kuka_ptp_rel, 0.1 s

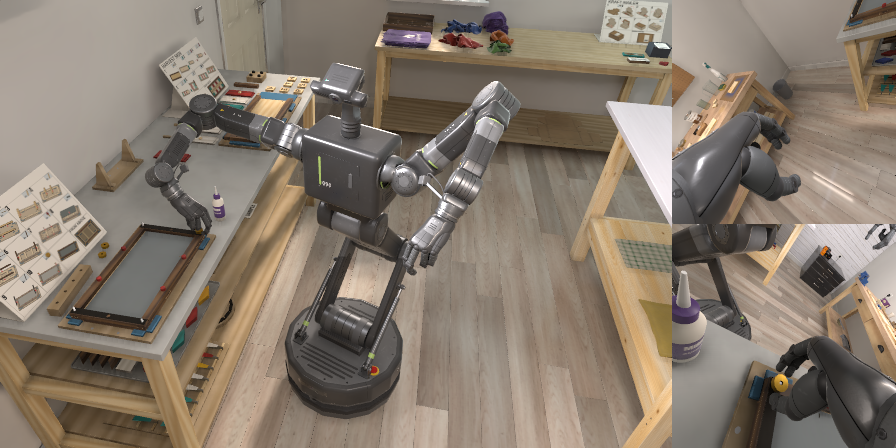R joints -40 104 27 98 137 -72 -98, 348 -383 61, 2 0 -100, -17 99 0, 31, tips 15 24 124, 24 70 125, 6 70 125, -9 40 66, -21 39 59. L joints 22 147 -27 120 -19 37 146, 331 394 271, 0 0 -100, -95 30 0, 46, tips 15 -16 124, 24 -77 125, 6 -77 125, -10 -40 66, -22 -39 60. Torso joints 295. Base. Camera 1235 688 1119, -68 -40 -62, -52 85 1

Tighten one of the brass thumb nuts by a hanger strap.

R: GRIP(30.9)
L: GRIP(46.0)
